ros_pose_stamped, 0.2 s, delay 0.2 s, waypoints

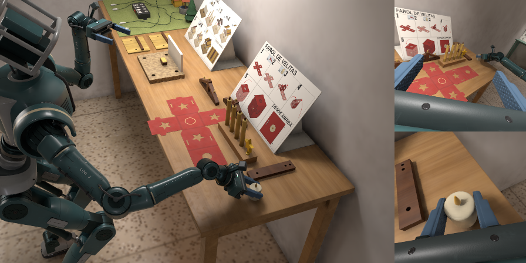R 664 -530 39, 80 -27 -54, -33 -94 0, 40. L 401 180 328, 64 -76 -11, -76 -65 8, 110. Base. Camera 96 -1240 1025, 33 70 -64, 91 -40 3
right_pose: {position: {x: 0.6639, y: -0.5300, z: 0.0388}, orientation: {x: 0.864, y: -0.146, z: 0.475, w: 0.078}}
right_gripper: {position: 0.0404}
left_pose: {position: {x: 0.4008, y: 0.1801, z: 0.3277}, orientation: {x: 0.687, y: -0.287, z: 0.593, w: 0.307}}
left_gripper: {position: 0.1100}
base: {forward: 0.0000, left: 0.0000, turn_left: 0.000}

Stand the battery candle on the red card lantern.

right_pose: {position: {x: 0.6596, y: -0.4406, z: 0.0788}, orientation: {x: 0.864, y: -0.142, z: 0.478, w: 0.075}}
right_gripper: {position: 0.0309}
left_pose: {position: {x: 0.4334, y: 0.1548, z: 0.2577}, orientation: {x: 0.783, y: -0.260, z: 0.511, w: 0.240}}
base: {forward: -0.0004, left: -0.0004, turn_left: 0.000}
